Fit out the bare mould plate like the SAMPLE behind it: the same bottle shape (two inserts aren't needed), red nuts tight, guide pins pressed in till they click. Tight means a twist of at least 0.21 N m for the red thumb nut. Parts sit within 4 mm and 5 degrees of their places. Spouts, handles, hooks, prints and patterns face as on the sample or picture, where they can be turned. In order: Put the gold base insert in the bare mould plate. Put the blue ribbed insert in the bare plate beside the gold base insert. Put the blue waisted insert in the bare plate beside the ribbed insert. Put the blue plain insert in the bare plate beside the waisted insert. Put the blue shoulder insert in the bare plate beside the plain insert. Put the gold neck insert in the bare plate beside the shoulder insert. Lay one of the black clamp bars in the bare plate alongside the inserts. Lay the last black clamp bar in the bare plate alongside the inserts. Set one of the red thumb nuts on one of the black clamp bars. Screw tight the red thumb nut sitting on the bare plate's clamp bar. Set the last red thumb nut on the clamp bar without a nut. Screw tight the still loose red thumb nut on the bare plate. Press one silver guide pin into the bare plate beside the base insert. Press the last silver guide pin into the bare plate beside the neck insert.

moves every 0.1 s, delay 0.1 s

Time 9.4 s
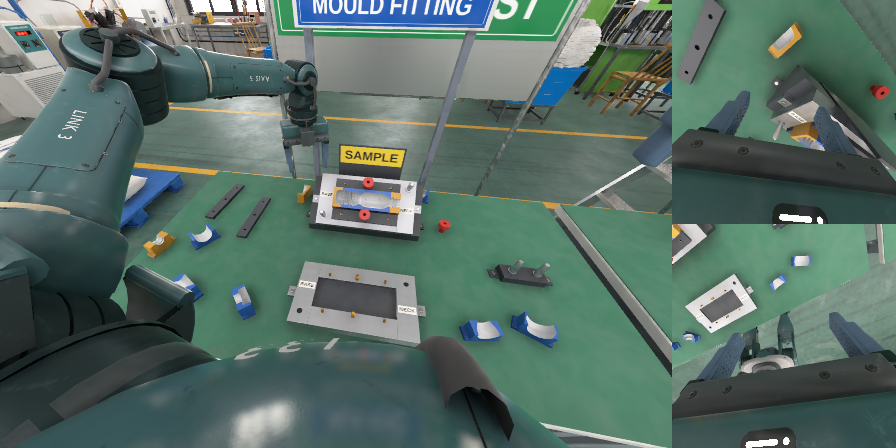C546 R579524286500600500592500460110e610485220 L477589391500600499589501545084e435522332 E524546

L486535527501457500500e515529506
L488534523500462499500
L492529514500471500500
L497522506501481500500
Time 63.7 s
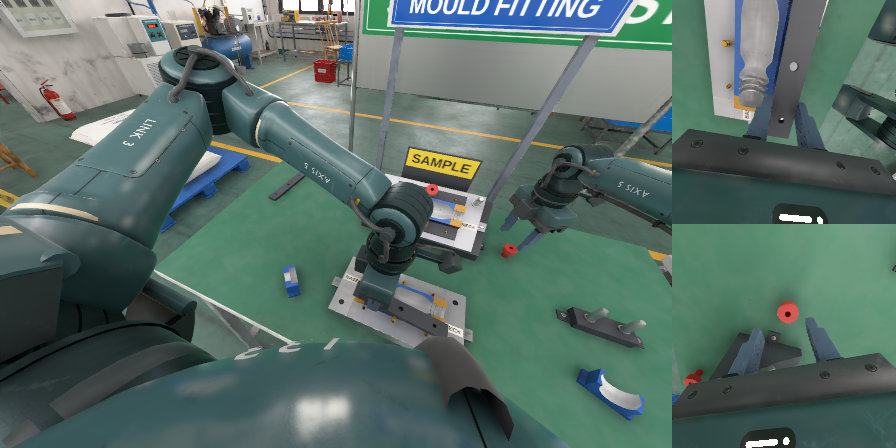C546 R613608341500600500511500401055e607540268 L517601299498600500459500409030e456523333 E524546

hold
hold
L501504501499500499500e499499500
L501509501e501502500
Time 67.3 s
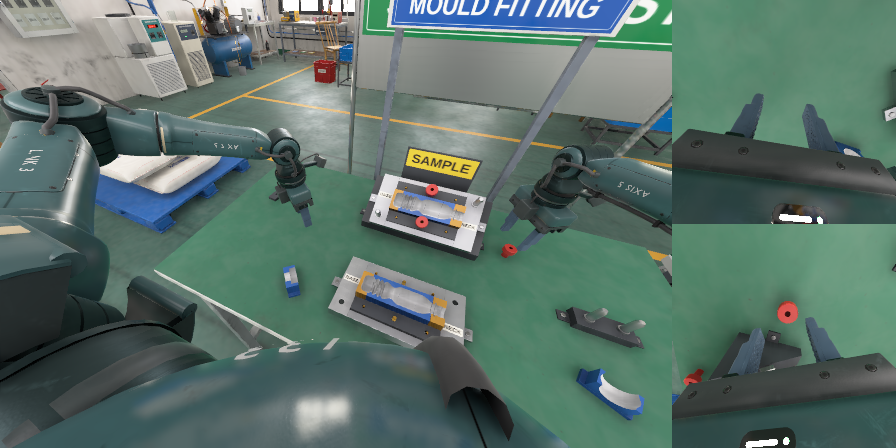C546 R613608341500600500511500401055e607540268 L472611368511599506551500414052e409532324 E524546

L468502548502480498500e501503501
L468502548502481498500
L469502548502482499500
L471502546502484499500
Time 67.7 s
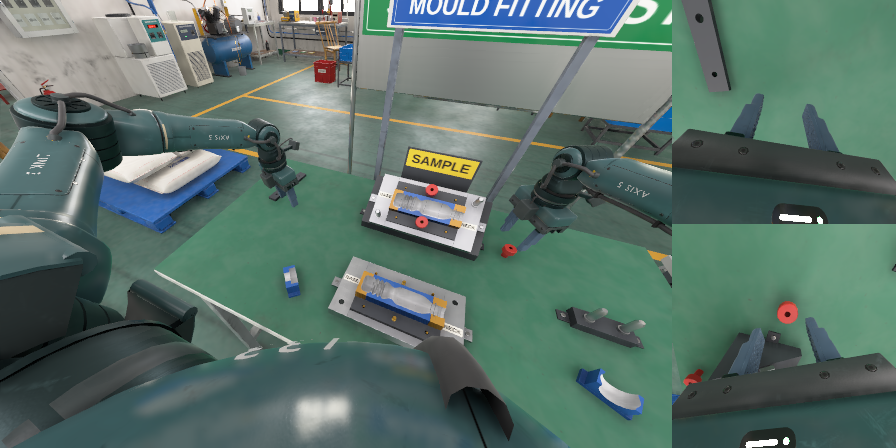C546 R613608341500600500511500401055e607540268 L459612389511599511574499433052e411534325 E524546

L473502541502486499500
L478501533502490499500
L484501525502493500500
L491500516501496500500
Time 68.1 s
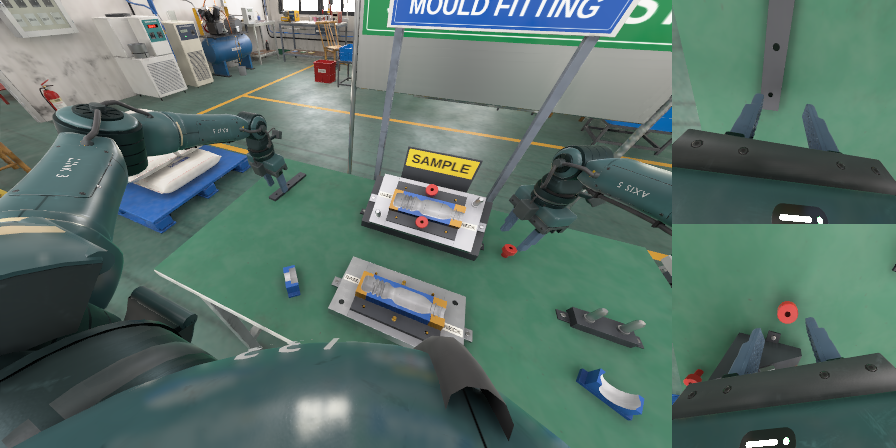C546 R613608341500600500511500401055e607540268 L449613402510598515583499445052e416537328 E524546

L496500507
hold
hold
L501507502500498501500
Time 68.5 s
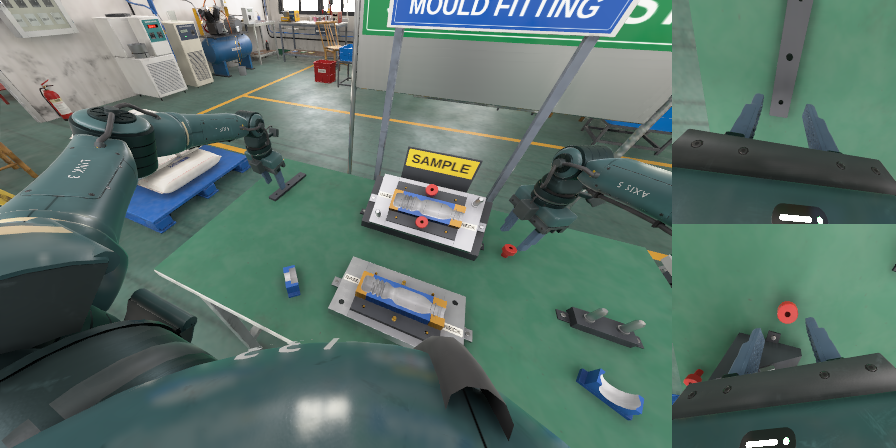C546 R613608341500600500511500401055e607540268 L448613405510598515585500447052e418539329 E524546

L502516504500497501492
L502521505
L502521505500499500500
L502517503
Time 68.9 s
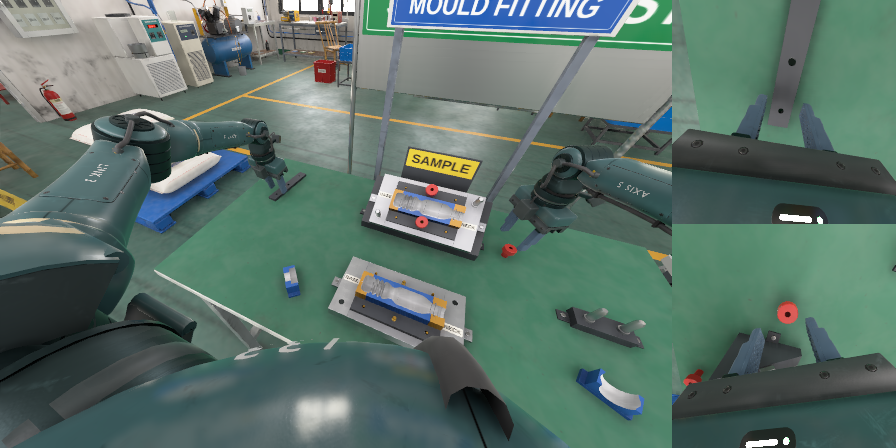C546 R613608341500600500511500401055e607540268 L448621407509598515586500449044e423543331 E524546

L502512502500499500475
L500506501
hold
hold
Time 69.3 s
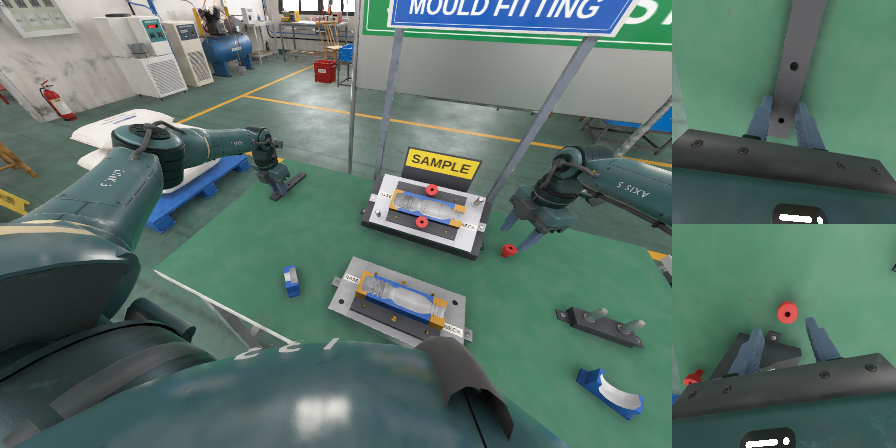C546 R613608341500600500511500401055e607540268 L449624408509598515587500450030e425545331 E524546

hold
hold
L499491500500501501500
L499479500500502501500
L501463501500504500500
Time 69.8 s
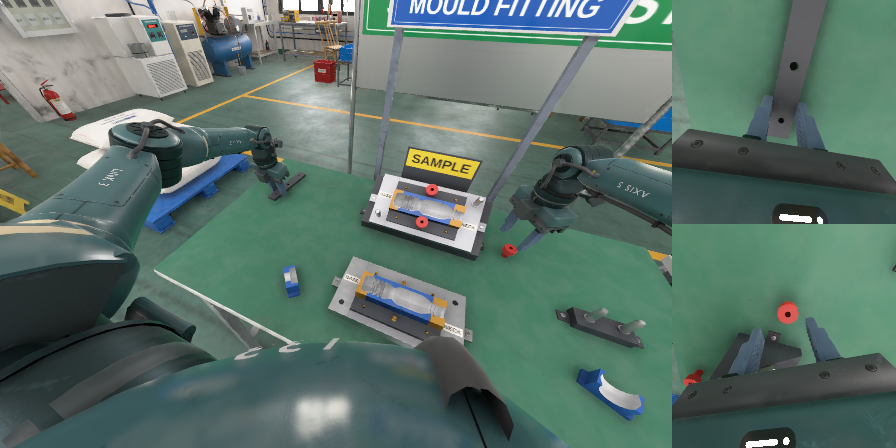C546 R613609341500600500511500401055e607540268 L448620407508599514586501449030e424543331 E524546

L501451501500506500500
L501443500500508500500
L501440500500509500500
L501439500500510500500
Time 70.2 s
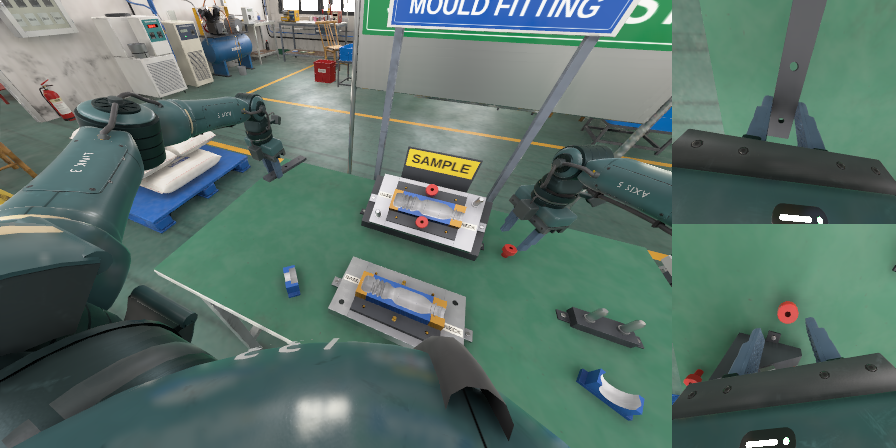C546 R613608341500600500511500401055e607540268 L449601407508599513581501441030e422536330 E524546

L500440499500511500500e502473498
L502441497500511501500
L506441494500512501500
L513444487499512500500
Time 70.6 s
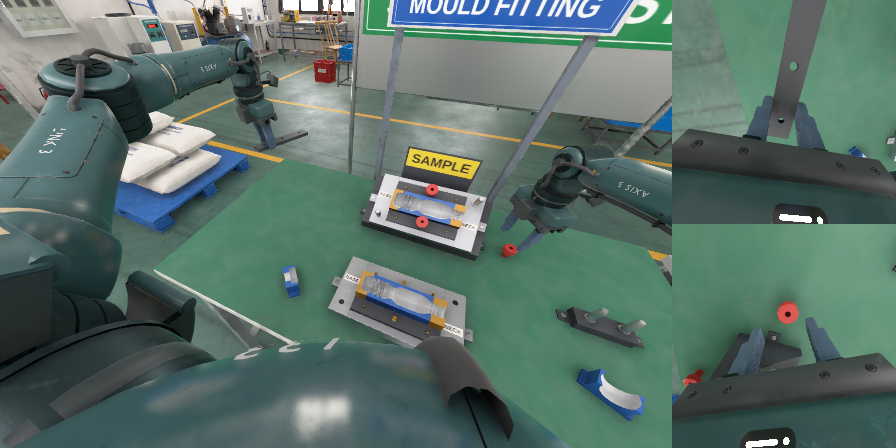C546 R613608341500600500511500401055e607540268 L450572406509599510568501427030e423522329 E524546

L518449480499512501500
L526458471500513501500
L533469464500513501500
L537482459499513501500
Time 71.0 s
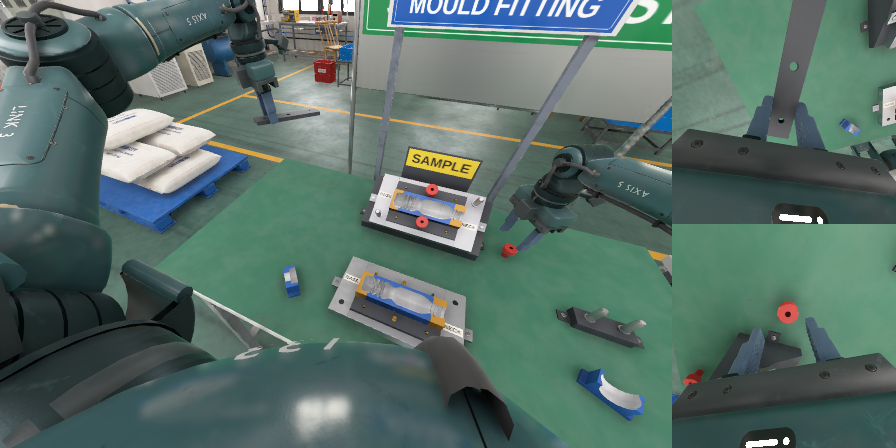C546 R613608341500600500511500401055e607540268 L460554394509599507553501415030e421514326 E524546

L539491457499514500500
L540496456499514500500e494493495
L540498455499514501500e500492497
L540500455499514501500e504493499
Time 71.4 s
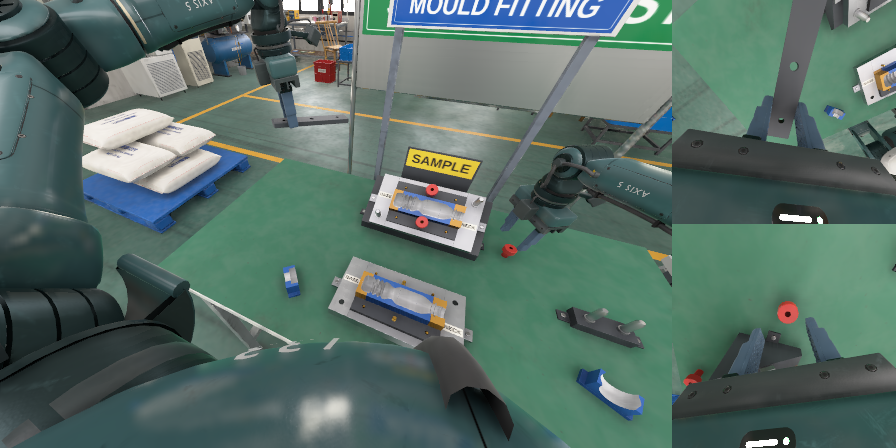C546 R613608341500600500511500401055e607540268 L477552376507600504533501406030e419511324 E524546

L540500455499514501500e507494500
L541500455499513500500e512493502
L541500456499513500500e516493503
L540501456499514501500e519492503
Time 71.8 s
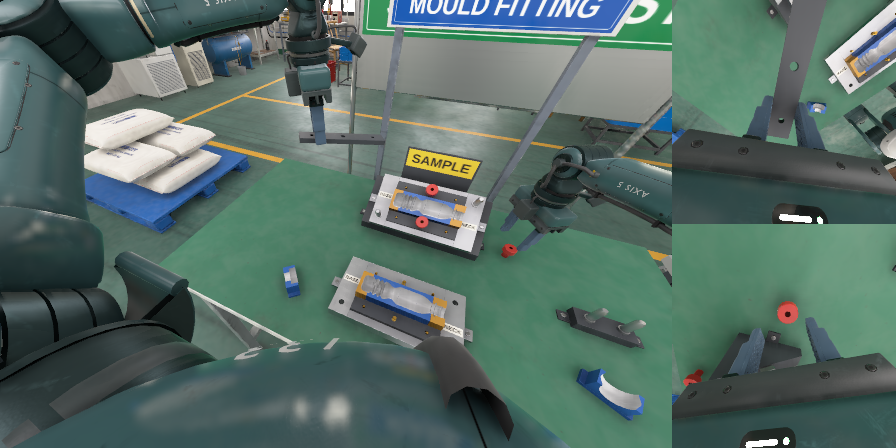C546 R613608341500600500511500401055e607540268 L494552357506600501513501401030e424508324 E524546

L539502456500514501500e523492504
L539506456500513500500e525494504
L538513458499513500500e528497505
L536522460499512501500e530499505
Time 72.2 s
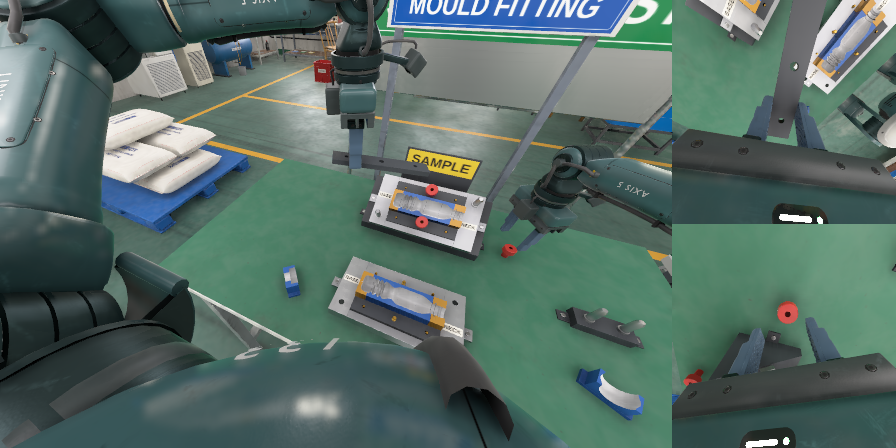C546 R613608341500600500511500401055e607540268 L511556338503600500493501400030e435505326 E524546

L533529463500512501500
L528538469500512501500
L523545475500511500500
L517551482500510500500
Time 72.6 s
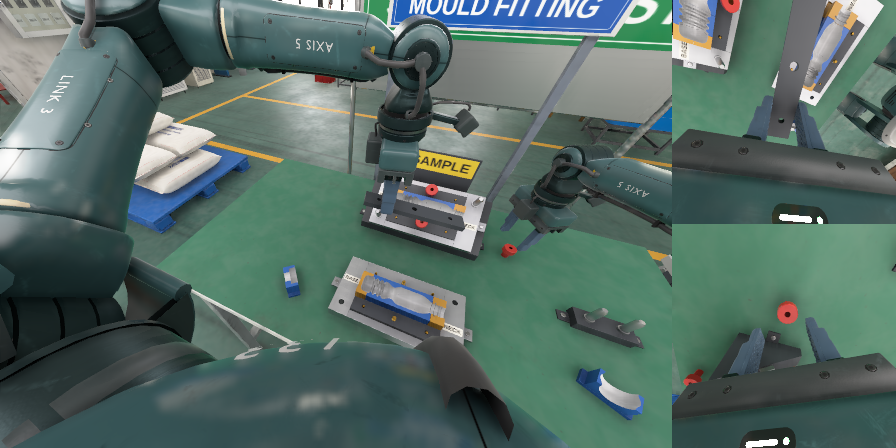C546 R613608341500600500511500401055e607540268 L524572324501600500475500403030e449509329 E524546

L511553487500510500500
L506551493500509500500e515522506
L503546497500508500500e511520505
L501535499500505500500e507517504
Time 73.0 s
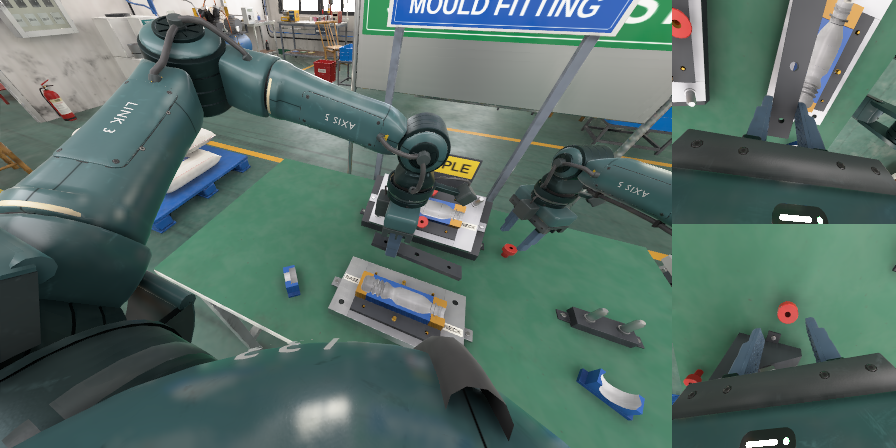C546 R613608341500600500511500401055e607540268 L527594320499600500463500407030e456518332 E524546

L500523500500503499500e502513503
L500511500500502499500e501506501
hold
hold
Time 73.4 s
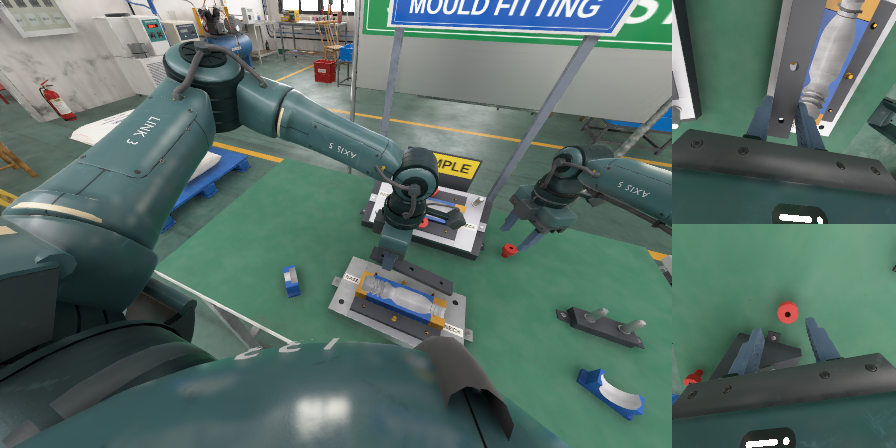C546 R613608341500600500511500401055e607540268 L527601320499600501459500409030e458521333 E524546

hold
R503506498 L499503500499500499500
R505514497500501500490 L498509499
R506519496 L498512499499500499500
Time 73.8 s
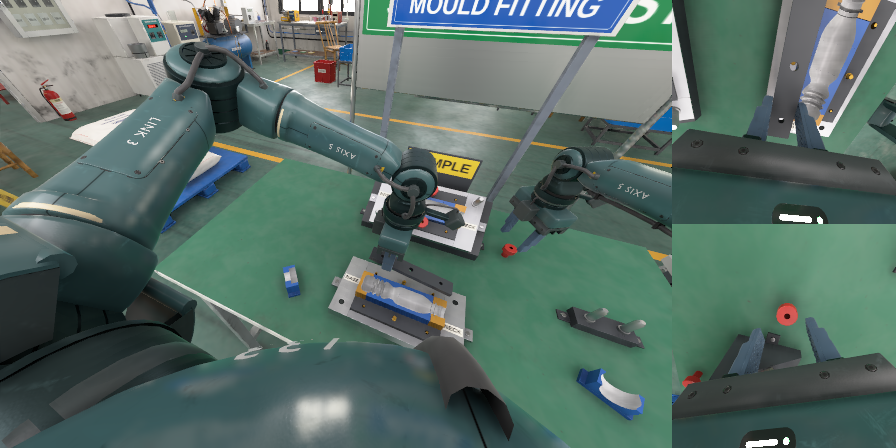C546 R614611340500600500510500401050e607541268 L527603320500600500459500409030e457523333 E524546

R504519497500500499500 L499511499
R502515498 L500510499
R500511500500499500472 L500508499
R500506500 L500506500
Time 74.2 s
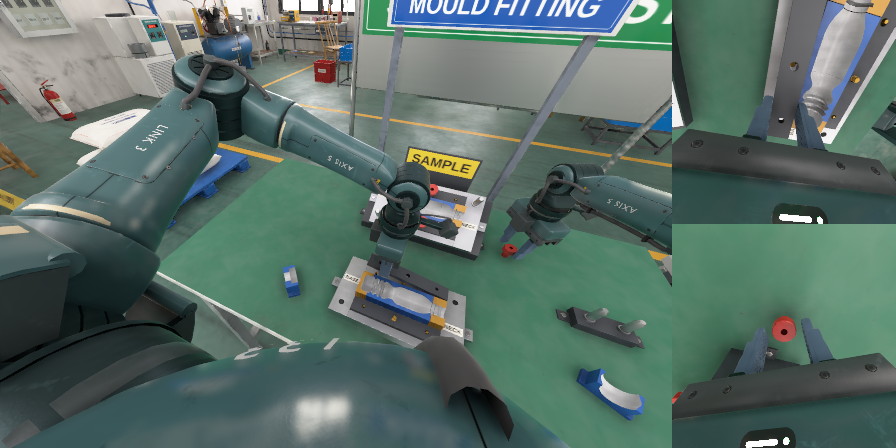C546 R615618340501600500510500401036e607545268 L526608320500600500460500409030e458525333 E524546

R500501500500500500500 L500505500
L500505499
L500504499
L500502500
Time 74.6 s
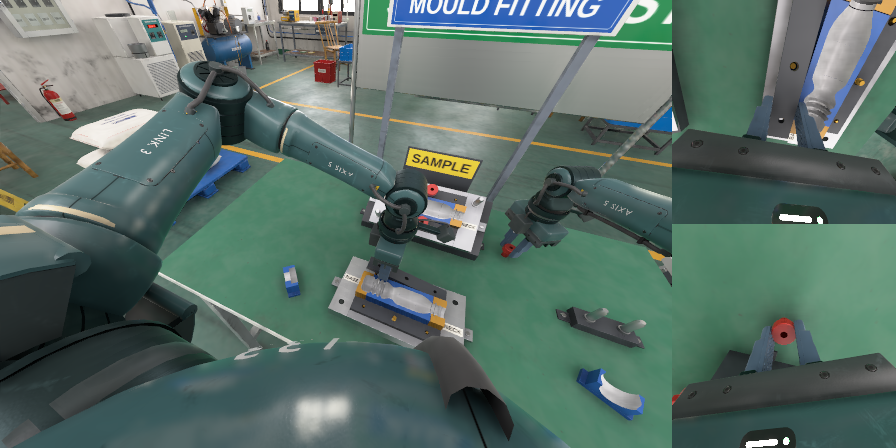C546 R615618340501600500510500401027e606545268 L526610320500600500460500409030e458527334 E524546

hold
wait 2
L500500500500500500510
L500500500500500500507
hold
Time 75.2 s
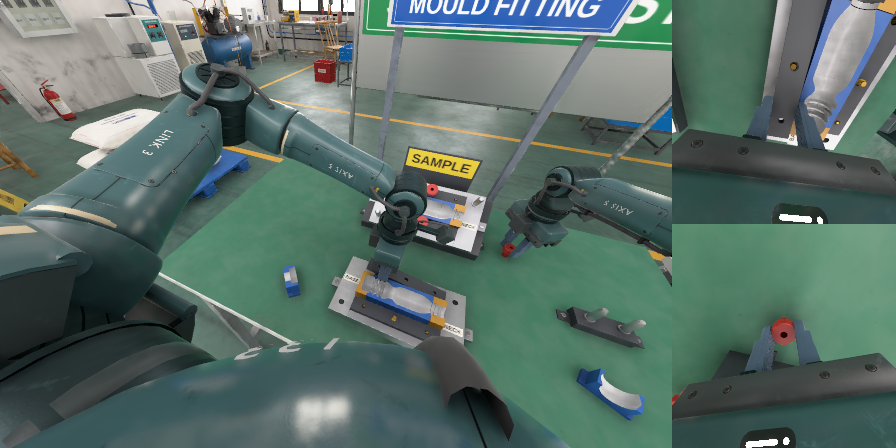C546 R615618340501600500510500401027e606545268 L526611320500600500459500409037e459527334 E524546

hold
R497497498500499500500 L498496502
R492490496500497500500 L493490505500498500500
R482486490500490500500 L484489512500493500500
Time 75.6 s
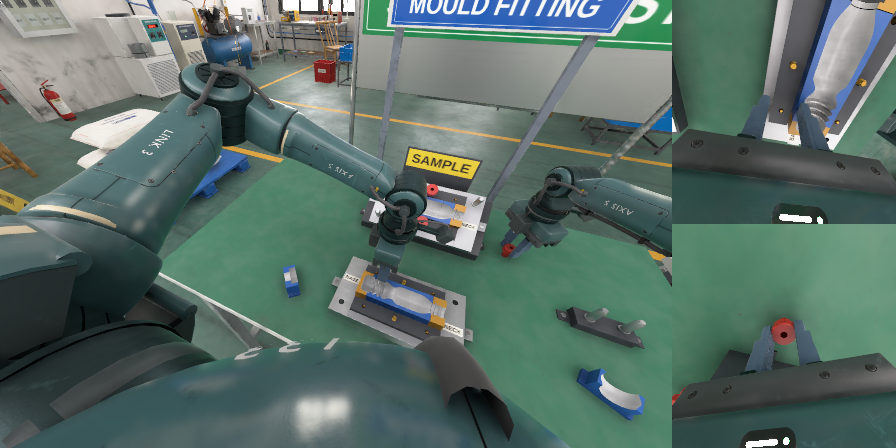C546 R614617339501600500511500401027e608544267 L526609320500600500460500408037e457526334 E524546

R468487483500482500500 L471493522500488500500
R458489477499473500500 L461497530500483500500e460494499
R452489474499466501500 L456498535500478500500
R449489473499462501500 L454499537500475500500
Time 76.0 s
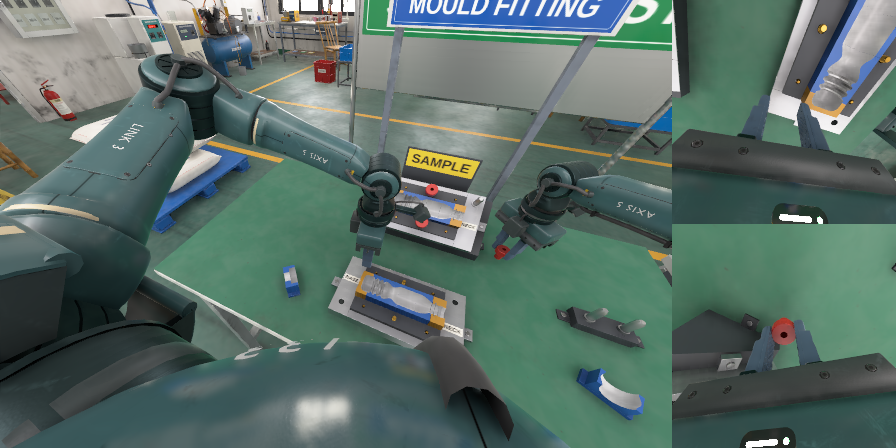C546 R600612332501600500542500409027e614538260 L512607331501600500479500402037e440524333 E524546

R449489473499459500500e504488494 L453499537500473500500
R451489474499458500500e501488498 L453498537500471500500
R452489474499458501500 L453498537500470500500
R453489475499458501500 L454498537500469501500
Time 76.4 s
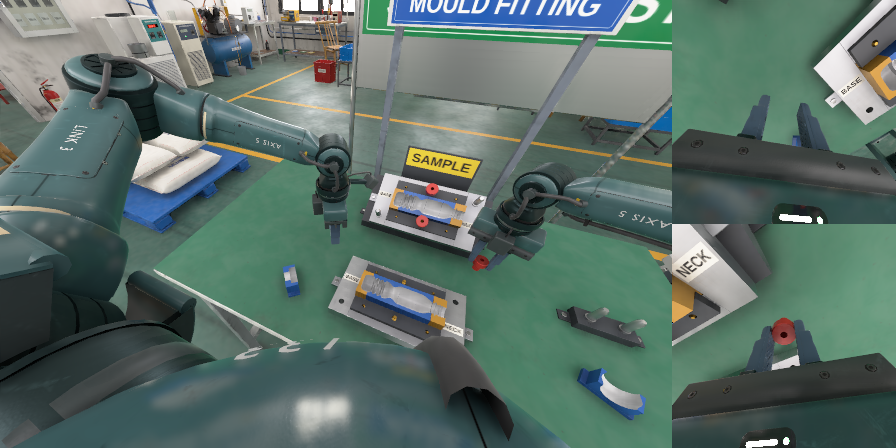C546 R578607321501600500586500449027e615534259 L492606347501600500521499402037e422525329 E524546

R453490475499458500500 L453499537500469501500
R452489475500458500500 L453499537500469500500e476502489
R452489474500459500500 L453499537500468500500e479501489
R452489474499460500500 L454498537501468500500e483504491
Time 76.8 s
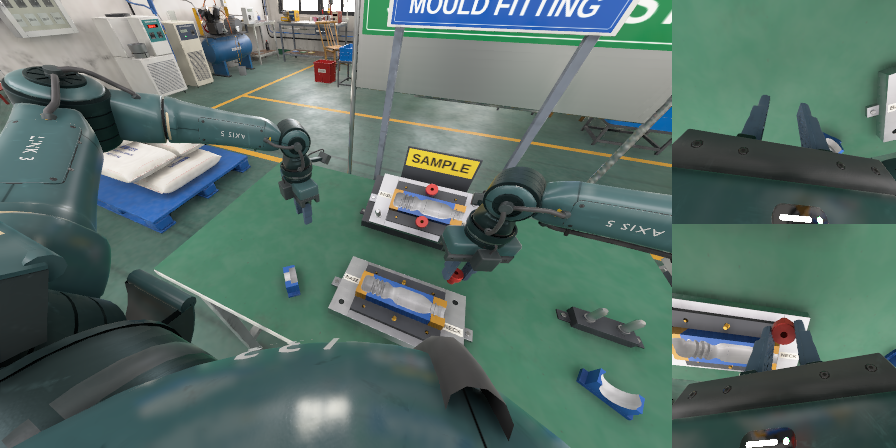C546 R558602310500600501599499510027e612532263 L472606362501600500563499423037e411527324 E524546

R450489473499460500500 L454499537500469501500e488504493
R451492474499463500500 L454499537500470500500e493502496
R456498476499469500500 L453498537501471500500
R468506483500477501500 L453498536501472500500
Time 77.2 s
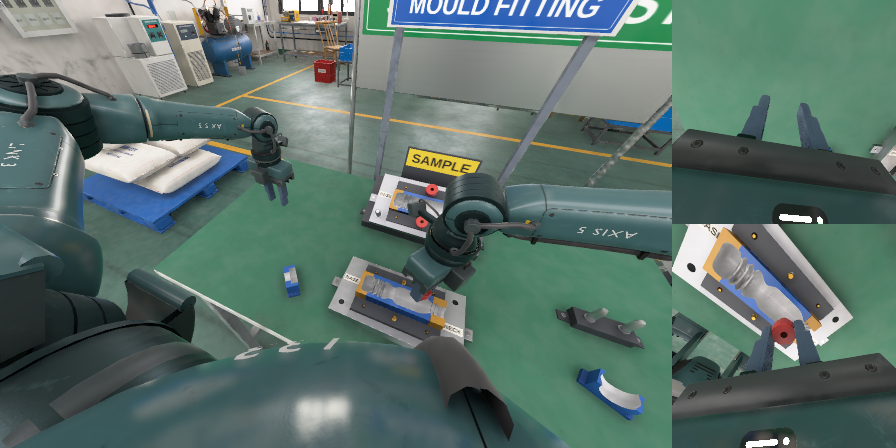C546 R537598299501600500578499563027e602530272 L452605378501600500592499460037e407528322 E524546

R483514491500485501500 L454499536500473501500
R495515497500492501500 L457499535500476501500
R499508500500497500500 L461499532500480500500
L468499526500485500500
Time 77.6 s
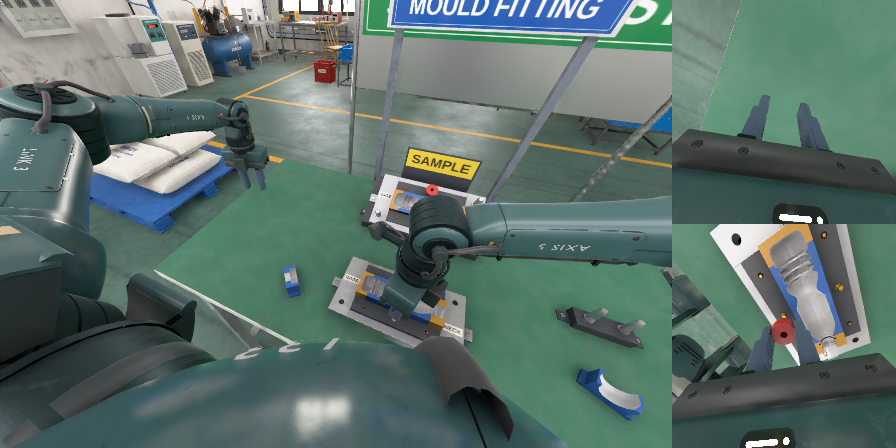C546 R530603295500600500564500577027e599533274 L432605393500600500600500497037e411532325 E524546

R500499500500500500500 L476499520501490500500
R501500500 L485499512501494501500
R501500500 L494499505
hold
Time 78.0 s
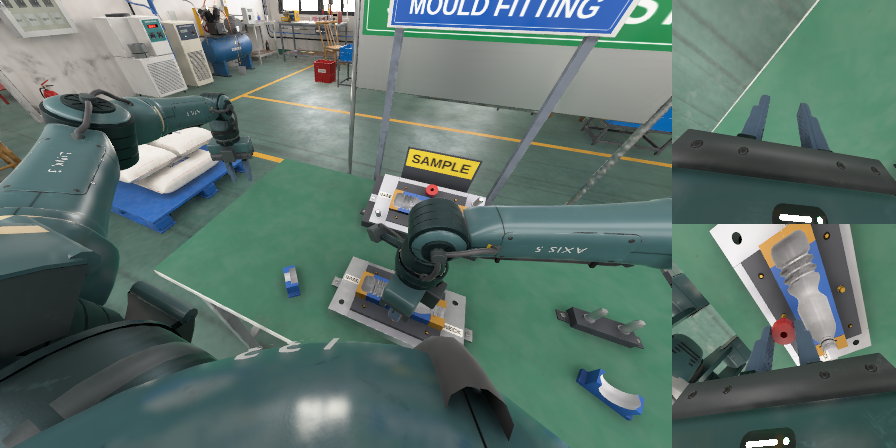C546 R530604295500600500563500577027e599533274 L423604401500600500599500511037e415534327 E524546

hold
R500502500500495500500
R500505500500490500500
R500507499500487499500
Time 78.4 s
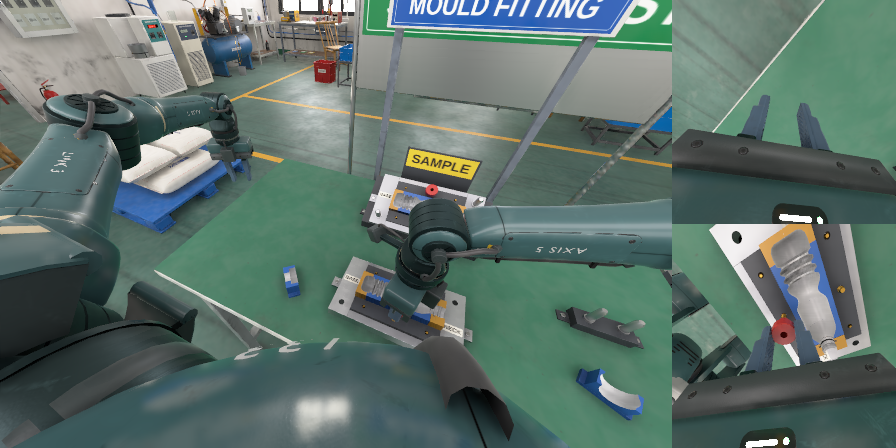C546 R530604295500600500559500580027e599533274 L423604401500600501599500511037e415534327 E524546

R500507499501487499500
R500506500501491500500
R500506500
R500505500
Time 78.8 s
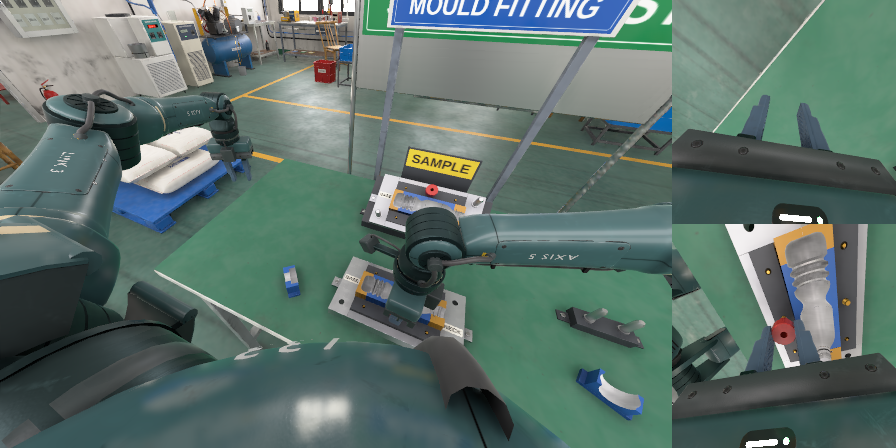C546 R530607295501600501546499589027e599535274 L423604401500600501599500511037e415534327 E524546

R500505500
hold
hold
R500501500500524500500
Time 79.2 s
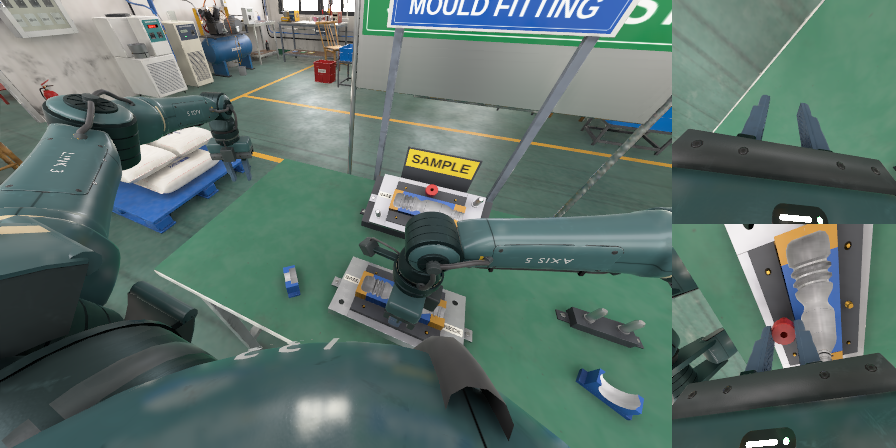C546 R530608295501600501546499589027e599535275 L423604401500600501599500511037e415534327 E524546

R500501500499548500500e498499501
R500501500499557500500
R500501500499559500500
R500501500499559500500
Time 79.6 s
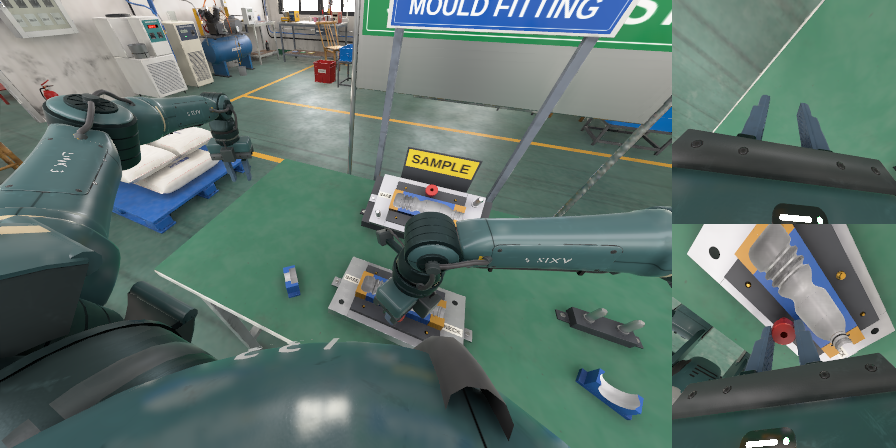C546 R530609295501600500591499541027e599536275 L423604401500600501599500511037e415534327 E524546

R500501500499558500500
R500501501499558501500
R500501501499559501500
R500501501499559501500
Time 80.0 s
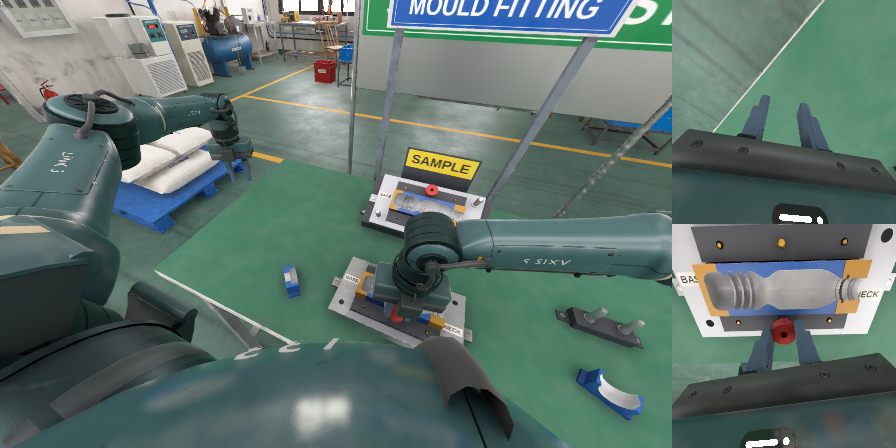C546 R530609295501600500590499457027e599538274 L423604401500600501599500511037e415534327 E524546

R500501501499559501500e502502499
R500501501499559501500
R500501501499558501500
R501501500499558501500
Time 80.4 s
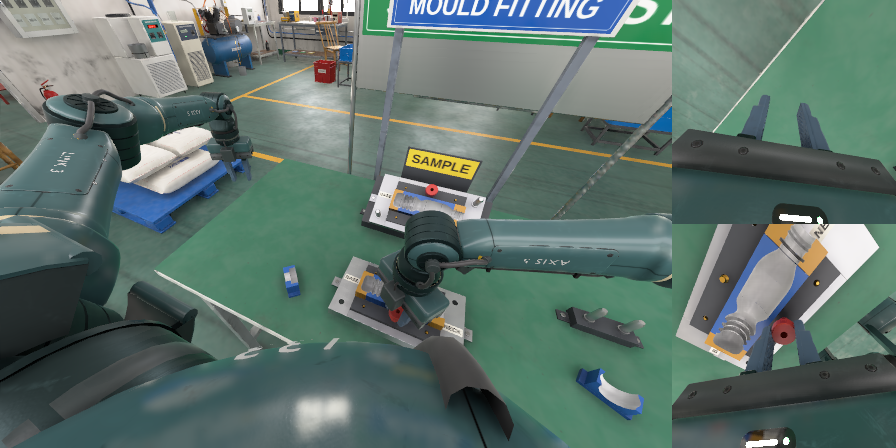C546 R530608295500600499525499403027e600539274 L423604401500600501599500511037e415534327 E524546

R501501500499559501500
R501501500499559501500
R500501500499558501500
R500501500499558500500
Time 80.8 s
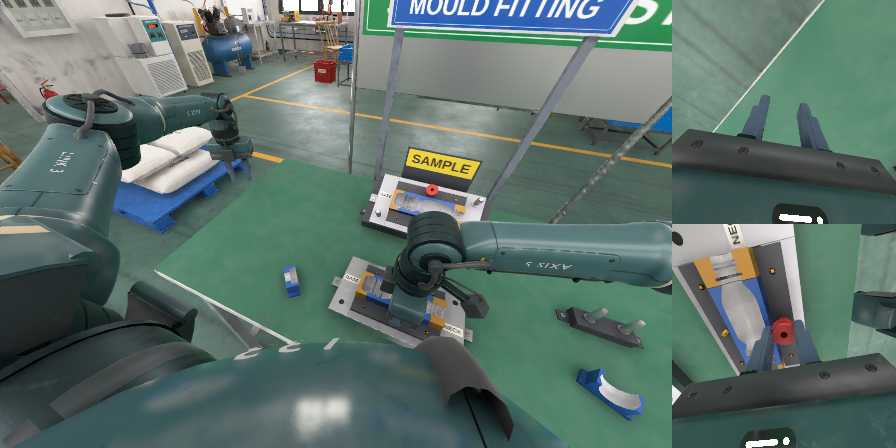C546 R530609295499600500442500418027e601542273 L423604401500600501599500511037e415534327 E524546

R500501500499559501500e501503499
R500501500499558501500
R500501500499558501500
R500501499499558501500
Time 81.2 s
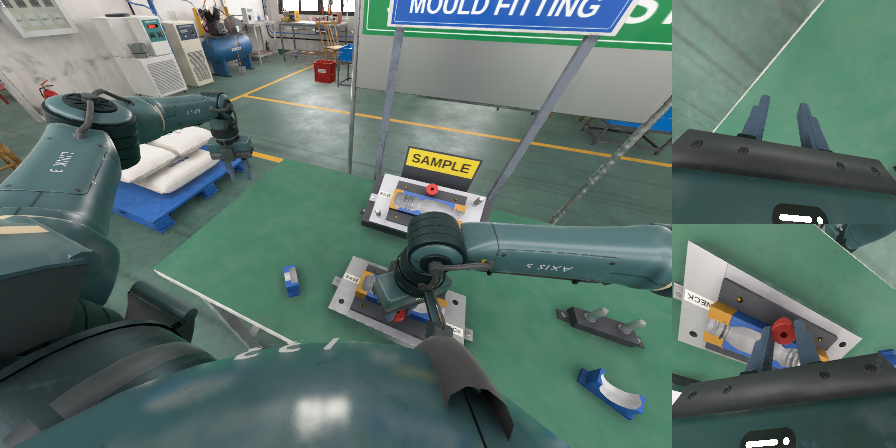C546 R530608295500600501400500491027e601543273 L423604401500600501599500511037e415534327 E524546

R500501499499559501500
R500501499499558501500
R499501500499558502500
R499501500499558502500
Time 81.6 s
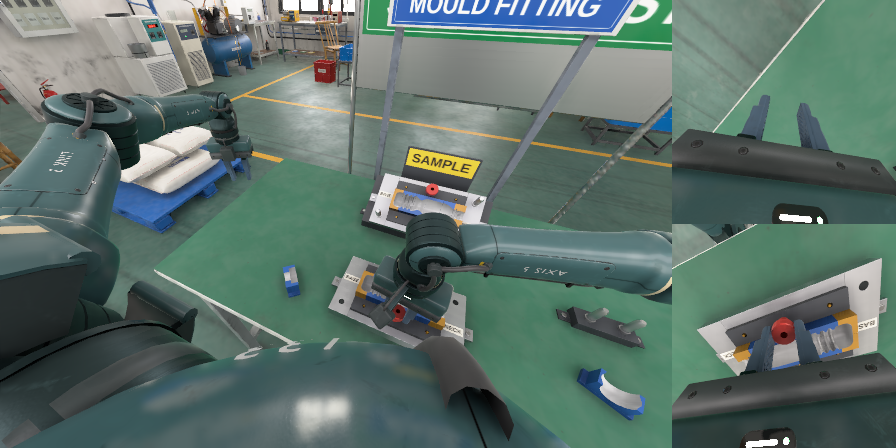C546 R530608295501600502429500570027e600546273 L423604401500600501599500511037e415534327 E524546

R499501500499556502500e501507498
R499501500499544502500
R499501500500529501500
R499501500500515501500
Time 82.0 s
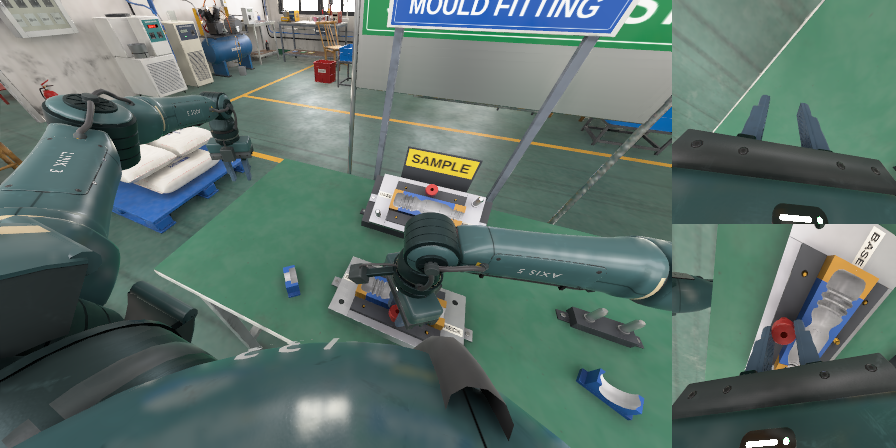C546 R530609295502600501493499600027e600548273 L423604401500600501599500511037e415534327 E524546

hold
hold
R500500500500500500500
hold
hold
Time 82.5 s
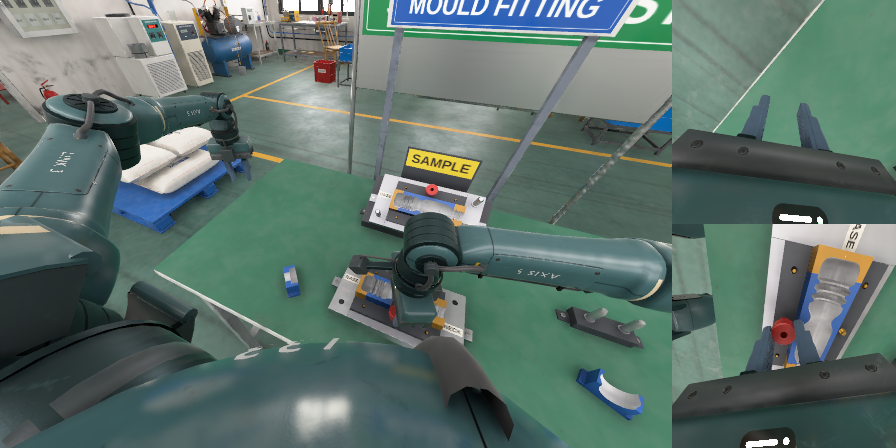C546 R530609295502600501502499600027e600549273 L423604401500600501599500511037e415534327 E524546

hold
R500500500500500500510
R500500500500500500509
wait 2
R500500500500498500500
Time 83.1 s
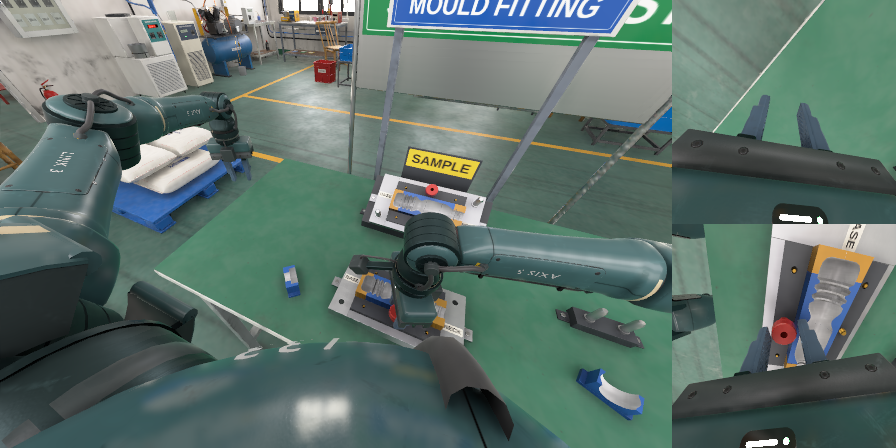C546 R530609295502600501502499600036e600549273 L423604401500600501599500511037e415534327 E524546

R499500500500479501500
R499501500500456501500
R500501500501444500500
R501500500501441500500
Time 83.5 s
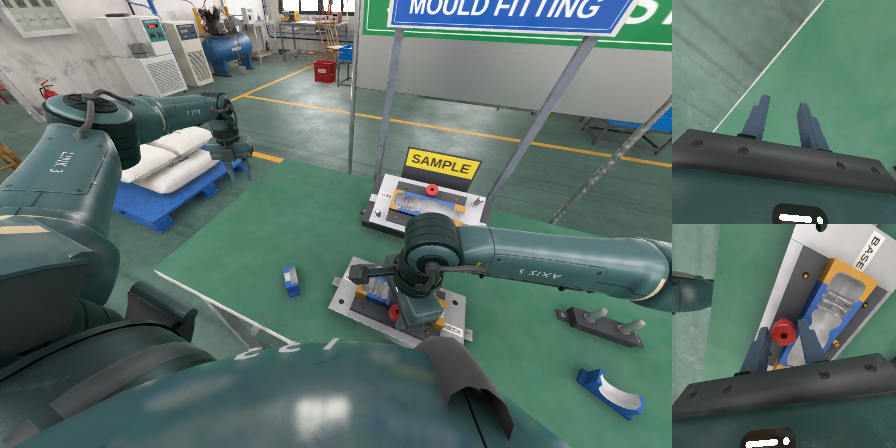C546 R530609295501600501460500592036e600547273 L423604401500600501599500511037e415534327 E524546

R500500500501441500500
R500500500500441500500
R500500500500440500500e500491501
R500500500501441500500
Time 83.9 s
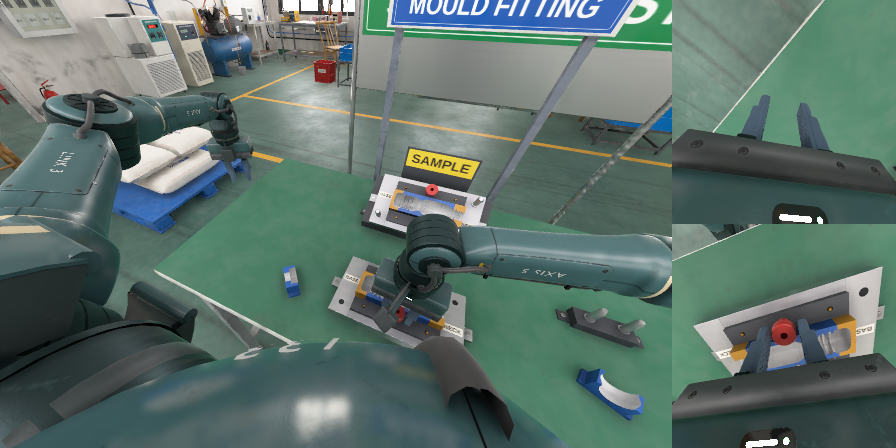C546 R530609295500600501404500527036e601544273 L423604401500600501599500511037e415534327 E524546

R500500500501441500500
R500500500500440500500
R501500500500440500500
R500500500501441500500
